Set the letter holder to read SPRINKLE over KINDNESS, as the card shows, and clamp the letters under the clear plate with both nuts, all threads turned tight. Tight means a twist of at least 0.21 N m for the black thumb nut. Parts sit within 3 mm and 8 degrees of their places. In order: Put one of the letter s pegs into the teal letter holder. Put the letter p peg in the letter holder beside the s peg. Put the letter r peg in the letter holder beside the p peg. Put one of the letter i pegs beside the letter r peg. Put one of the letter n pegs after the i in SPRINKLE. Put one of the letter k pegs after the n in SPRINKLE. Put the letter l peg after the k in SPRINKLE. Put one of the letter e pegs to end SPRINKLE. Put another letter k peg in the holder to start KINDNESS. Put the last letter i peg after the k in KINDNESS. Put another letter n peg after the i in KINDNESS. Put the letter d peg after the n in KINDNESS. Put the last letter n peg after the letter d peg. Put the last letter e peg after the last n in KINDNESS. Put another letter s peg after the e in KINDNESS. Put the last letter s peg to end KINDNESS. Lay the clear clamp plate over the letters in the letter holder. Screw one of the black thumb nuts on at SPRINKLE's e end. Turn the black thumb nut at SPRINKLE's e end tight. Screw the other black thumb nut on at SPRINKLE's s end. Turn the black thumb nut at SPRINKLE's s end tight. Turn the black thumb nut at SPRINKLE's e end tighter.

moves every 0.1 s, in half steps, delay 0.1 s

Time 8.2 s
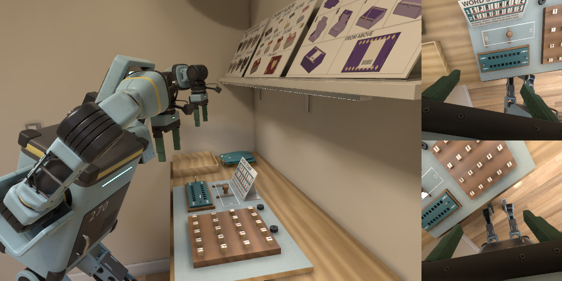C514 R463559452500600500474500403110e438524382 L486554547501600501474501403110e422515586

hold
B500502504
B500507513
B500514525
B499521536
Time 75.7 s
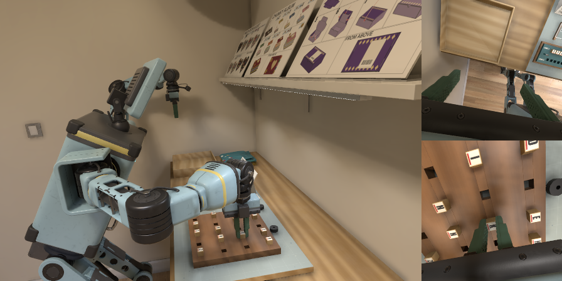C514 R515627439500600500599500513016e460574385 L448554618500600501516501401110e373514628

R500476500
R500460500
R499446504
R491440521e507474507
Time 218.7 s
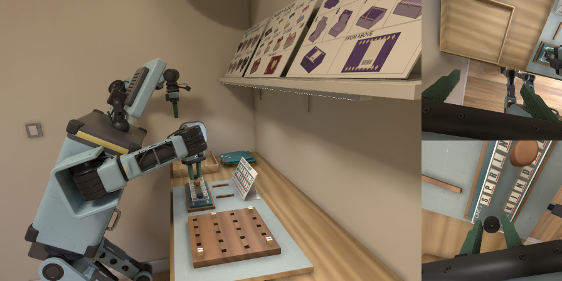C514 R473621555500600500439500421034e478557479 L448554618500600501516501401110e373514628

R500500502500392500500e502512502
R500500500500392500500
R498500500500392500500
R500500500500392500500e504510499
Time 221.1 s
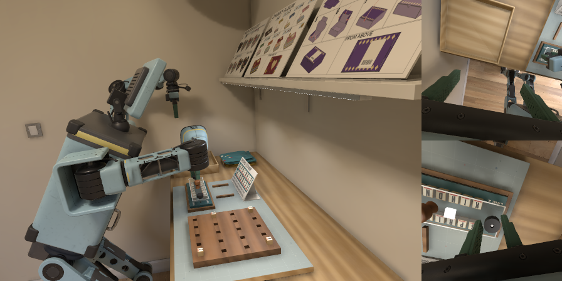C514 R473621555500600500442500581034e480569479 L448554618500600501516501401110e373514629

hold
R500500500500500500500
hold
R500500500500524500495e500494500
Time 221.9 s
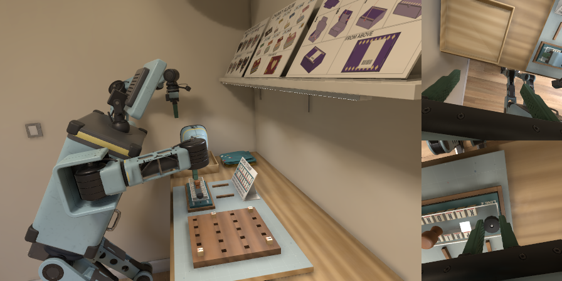C514 R473621555500600500503500600027e480568479 L448554618500600501516501401110e373515628

R500500498500606500500
R500500498500608500500e498488498
R500500498500608500500
R500500498500606500500
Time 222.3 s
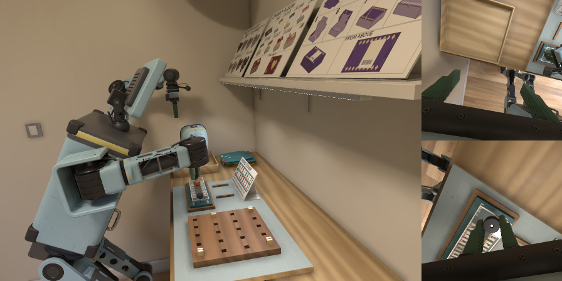C514 R473621555500600501575499567027e480566479 L448554618500600501516501401110e373513629

R500500498498608502500e500496502
R500500498498608502500
R498500498498608500500e498488500
R498500498498608500500
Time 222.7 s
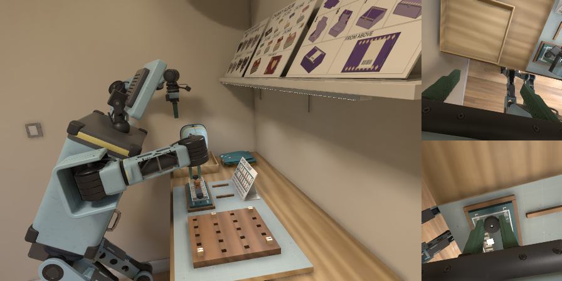C514 R473621555500600500600500491027e480564479 L448554618500600501516501401110e373515628

R498500498500608500500
R498500498500598500500e500488500
R498500498500584502500
R498500498500574502500
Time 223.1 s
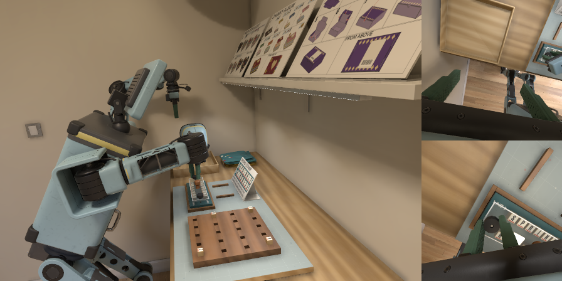C514 R473621555500600500569500427027e479562479 L448554618500600501516501401110e374515628

R500500498498570500500
R500500500498570500500e498488502
R502500500500570500500
R502500500500570500500
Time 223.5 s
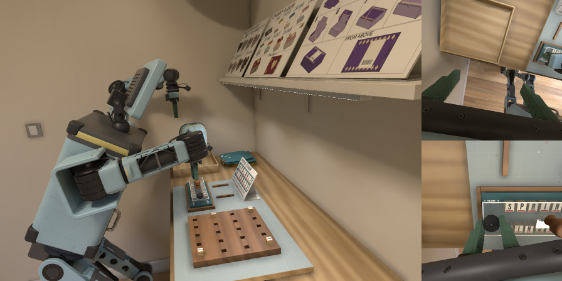C514 R473621555500600500523500403026e479561479 L448554618500600501516501401110e373514628

R500500498500570500500
R500500498500570500500e498488498
R500500498500570500500
R502500498498554500500
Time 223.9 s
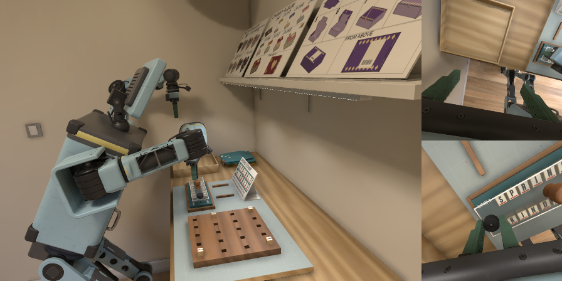C514 R473621555500600501472501404028e479559479 L448554619500600501516501401110e373514629

R502500498498528500500
hold
R500500498
hold
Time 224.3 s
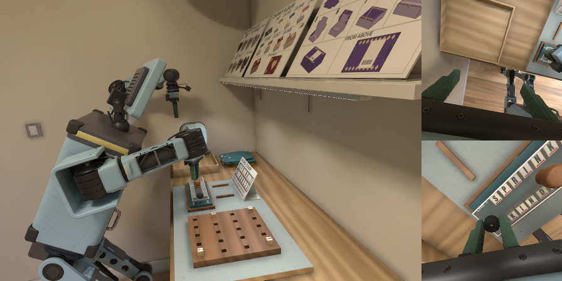C514 R473621555500600500460500408027e478559479 L448554618500600501516501401110e373514628

R500500498500522500500
R500500498500558500500e498490498
R500502498500562500500
R498500498498534500500
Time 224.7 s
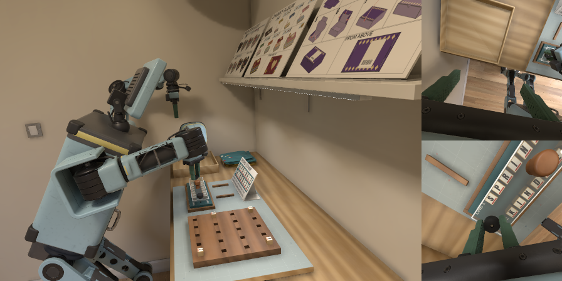C514 R473621555500600500434500425026e478557479 L448554618500600501516501401110e373515628

hold
hold
R498500498500498500512
hold
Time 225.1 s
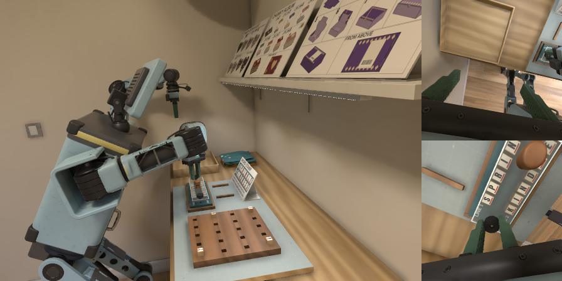C514 R473621555500600500431500428025e478557479 L448554618500600501516501401110e373515628

hold
hold
R500500502500492500500
R500500502500454500500
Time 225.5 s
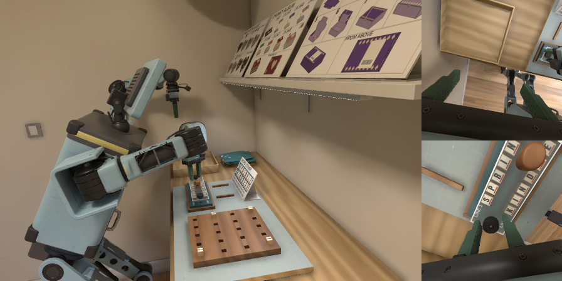C514 R473621555500600500432500427038e478557479 L448554618500600501516501401110e373515628

R500500500500412500500e503508496
R500500500500394500500
R500498500500398500500
R500488500500436500500
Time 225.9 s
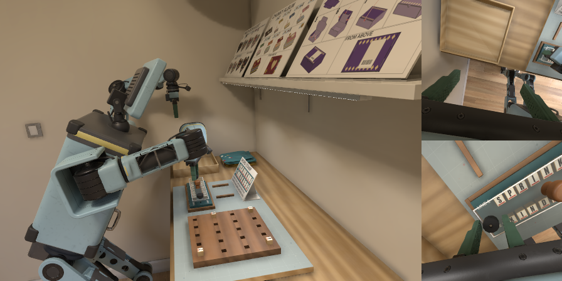C514 R473621555500600500489500401038e479559479 L448554618500600501516501401110e373514628

R501474496500476500500
R503462482500482500500e503478480
R506460461500472500500e510476461
R511470431500466502500e519482434
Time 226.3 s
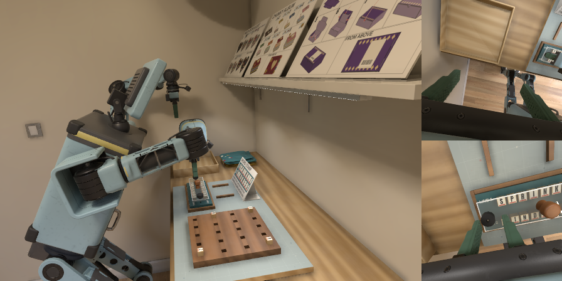C514 R473614551501600500519500402038e480557474 L448554618500600501516501401110e373514629

R515484409500466502500e522488412
R515496397500466500500
R515498397500464500500
R515502397498464502500
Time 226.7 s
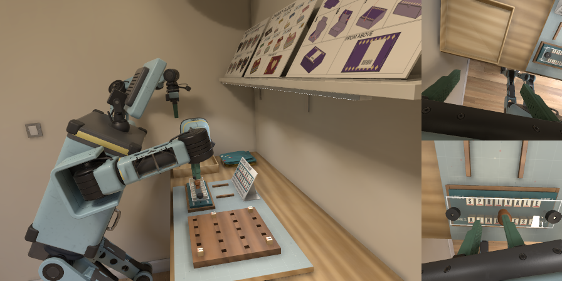C514 R476612529500600501545501411038e484556453 L448554618500600501516501401110e373514629

R515502397498466500500
R514506401500466500500e494506398
R515512409500464502500
R510518435498464502500
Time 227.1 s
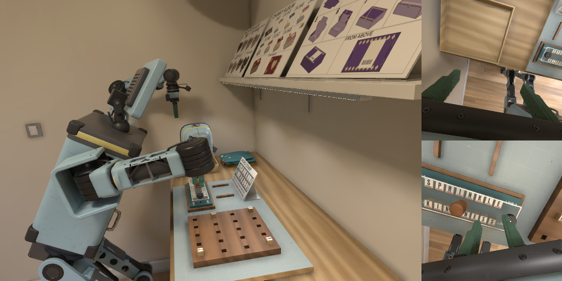C514 R479613508500600501567501426038e484559431 L448554618500600501516500401110e373515628

R506522464498468500500
R502516486500480500500
R500506498500494500500
hold
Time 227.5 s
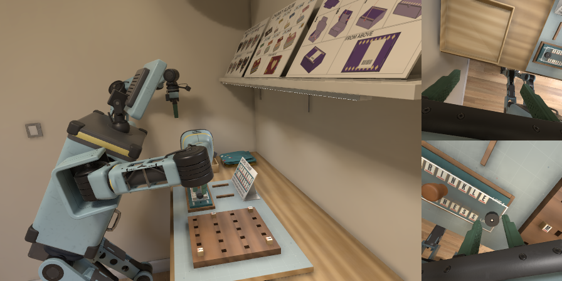C514 R480616503500600500578500437038e483561426 L448554618500600501516501401110e373515628

hold
R500510498
R500520498
R500522498
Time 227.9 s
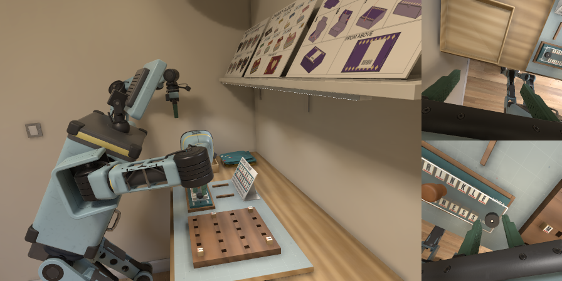C514 R480618503500600500578500437038e483562426 L448554618500600501516501401110e373515628

R500518500
R500510500
hold
R500500500
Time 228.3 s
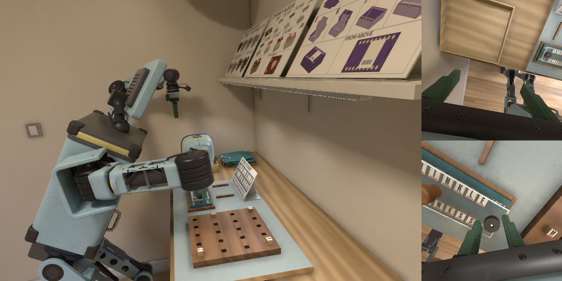C514 R480621503500600500578500437038e484564426 L448554618500600501516501401110e373515628

R500500500500500500485
hold
hold
hold
R500500500500504500500
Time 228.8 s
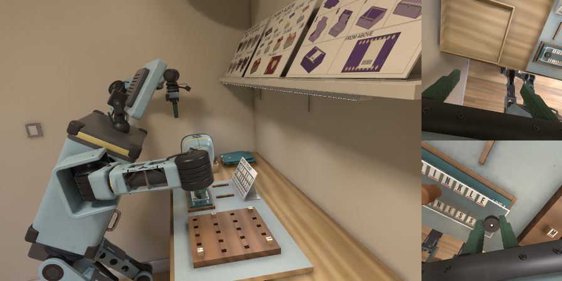C514 R480621503500600500578500437027e484564426 L448554618500600501516501401110e373515628

R500500500500528500494
R500500500500556500500
R500500500500568500500e498488500
R500500500500570500500
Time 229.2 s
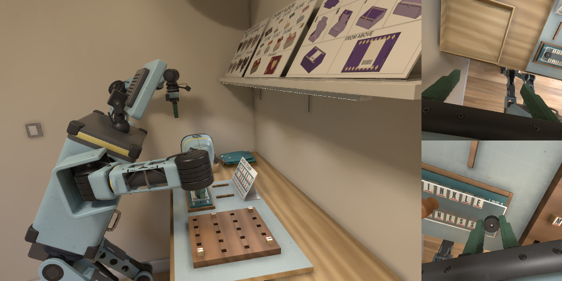C514 R480621503500600500557500418026e484564426 L448554618500600501516501401110e373515628

R502500500500568500500
R502500500500570500500
R500500500500572500500
R500500500500572500500e500490502
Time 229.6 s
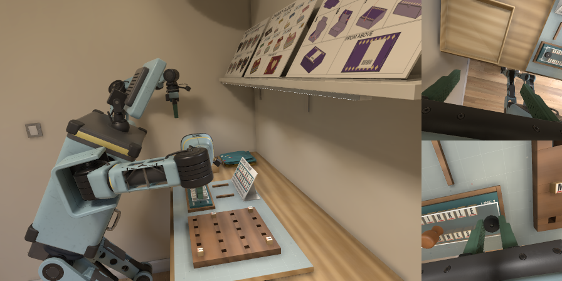C514 R480621503500600500510500400026e483562426 L448554618500600501516501401110e373514628

R500500500500570500500
R500500500500566500500
R500500500500542500500
R500500500500516500500
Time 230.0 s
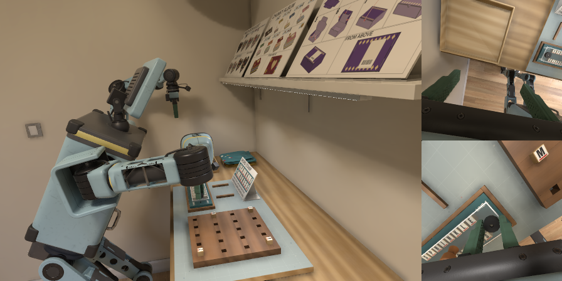C514 R480621503500600500462500408027e483561426 L448554618500600501516501401110e373514629

hold
hold
R500500500500542500500e498488502
R500500500500574500500
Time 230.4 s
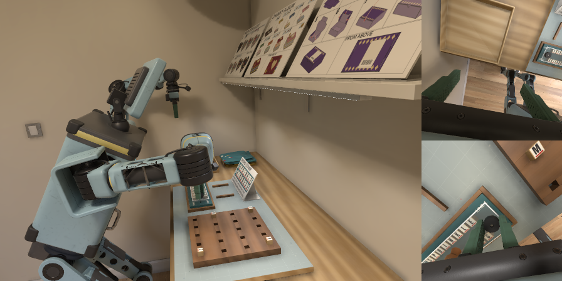C514 R480621503500600500457500410027e483561426 L448554618500600501516501401110e373514629

R500500500500554500500
hold
hold
hold
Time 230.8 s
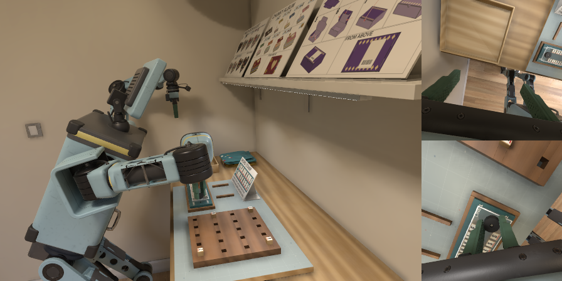C514 R480621503500600500431500428026e483559426 L448554618500600501516501401110e373514628

R500500500500500500518
hold
hold
hold
R500492500
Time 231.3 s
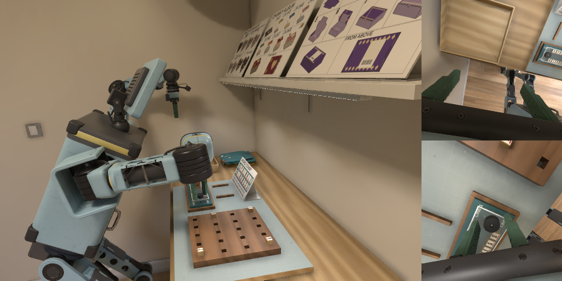C514 R480621503500600500431500428044e483559426 L448554618500600501516501401110e373514628

R500476500
R500452500
R498428502
R491414503
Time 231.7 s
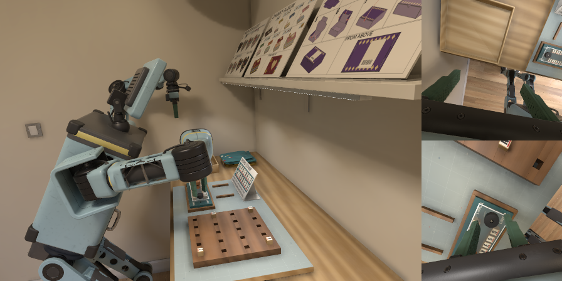C514 R480615503500600500431501428044e482556426 L448554618500600501516501401110e373514628

R487412504e487452506
R485426504e487456506
R488448502e491470507
R494472501
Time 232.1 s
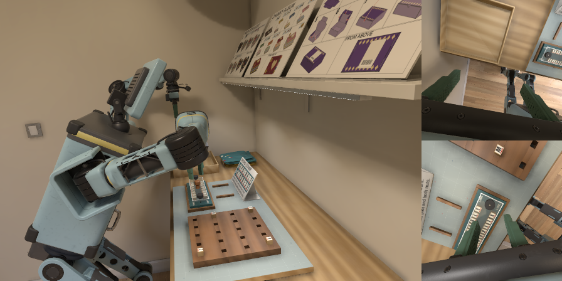C514 R478597504500600501431501428044e480547427 L448554618500600501516501401110e373515628

hold
R500498500
hold
hold
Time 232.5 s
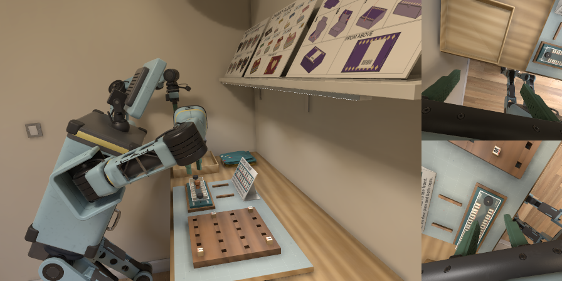C514 R477593504500600500431501428044e479545427 L448554618500600501516501401110e373514628

hold
hold
hold
hold
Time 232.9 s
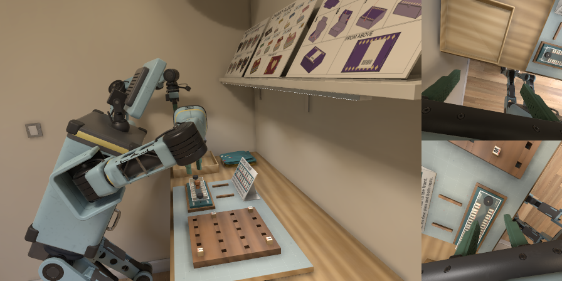C514 R477593504500600500431501428044e479545427 L448554618500600501516501401110e373514628

hold
hold
hold
hold
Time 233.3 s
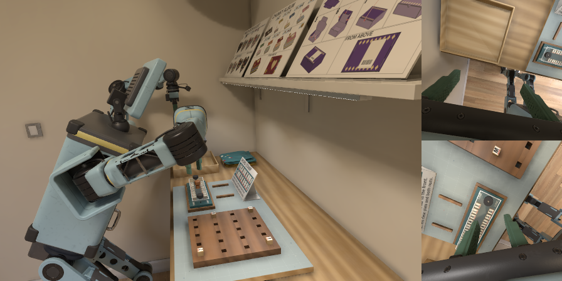C514 R477593504500600500431501428044e479545427 L448554618500600501516501401110e373514628

done
